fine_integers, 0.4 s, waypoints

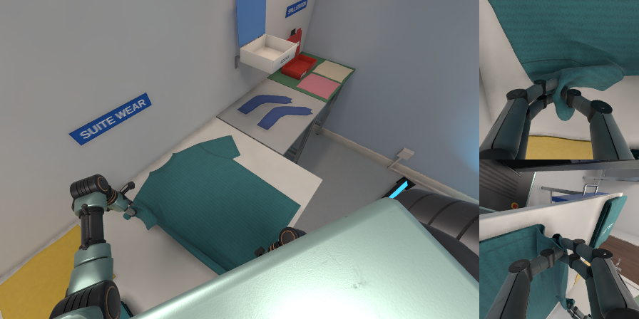R 146 -56 860, -11 73 -67, -43 58 70, 0, tips 0 -2 141, 12 10 146, -12 4 144. L 540 273 879, 8 -6 -99, -88 -48 -5, 0, tips 0 8 144, 12 -8 145, -12 -8 145. Base. Head -22 54. Camera 119 -27 1605, 54 -22 -81, -38 -92 0
14569,-5619,85992,-6851,27194,12350,0,0,-178,14130,1151,988,14563,-1151,360,14402,53993,27314,87854,26862,-16024,1637,0,0,778,14389,1152,-844,14525,-1151,-761,14521,0,0,0,-3926,9438

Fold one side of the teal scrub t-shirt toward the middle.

15149,-6576,86436,-6839,27381,12182,0,0,387,13853,1152,1,14133,-1152,-167,14171,56484,23465,89621,26551,-15800,2808,0,0,-418,13790,1152,39,14140,-1151,61,14192,7,-20,0,-3926,9438
